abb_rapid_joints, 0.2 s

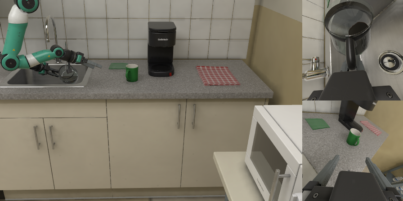R joints 20 -30 132 0 -42 -20, 305 -311 1048, 81 -30 -50, -16 -94 29, 80. L joints -25 -19 87 -54 -24 -3, 330 137 883, 83 -1 -56, -52 -36 -77, 17. Torso joints 437. Base. Camera -788 -1617 1644, 70 57 -44, 64 -77 1
T_ROB_R: MoveAbsJ [20.1,-30.1,132.0,0.2,-42.0,-20.1], vmax, fine, tool0;
T_ROB_R: g_MoveTo 80.0;
T_ROB_L: MoveAbsJ [-24.6,-18.6,87.4,-53.5,-24.5,-3.4], vmax, fine, tool0;
T_ROB_L: g_MoveTo 16.6;
Set_torso [437.1];
Set_base [0.0,0.0,0.0];

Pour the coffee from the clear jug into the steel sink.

T_ROB_R: MoveAbsJ [20.0,-30.0,132.0,0.0,-42.0,-19.9], vmax, fine, tool0;
T_ROB_L: MoveAbsJ [-23.8,-18.9,87.6,-67.4,-21.6,-1.4], vmax, fine, tool0;
T_ROB_L: g_MoveTo 0.0;
Set_base [0.0,0.1,0.0];
